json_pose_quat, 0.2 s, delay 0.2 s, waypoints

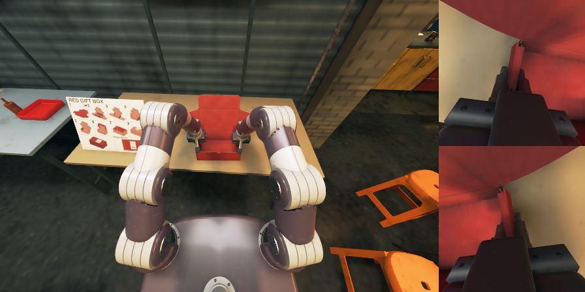R 572 -116 29, 34 1 -94, 0 -100 -1, 13. L 572 117 37, 33 -2 -95, 0 -100 2, 19. Base. Head 0 51. Camera 16 0 706, 62 0 -78, 0 -100 0
{"right": {"position": [0.572, -0.116, 0.029], "rotation": [0.006, -0.985, 0.002, -0.174], "gripper": 0.013}, "left": {"position": [0.572, 0.117, 0.037], "rotation": [0.008, 0.986, 0.000, 0.166], "gripper": 0.019}, "base": [0.000, 0.000, 0.000], "head": [-0.002, 0.899]}

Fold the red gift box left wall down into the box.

{"right": {"position": [0.569, -0.117, 0.020], "rotation": [0.004, -0.986, 0.002, -0.164], "gripper": 0.007}, "left": {"position": [0.573, 0.122, 0.029], "rotation": [0.001, 0.986, -0.001, 0.164], "gripper": 0.016}}
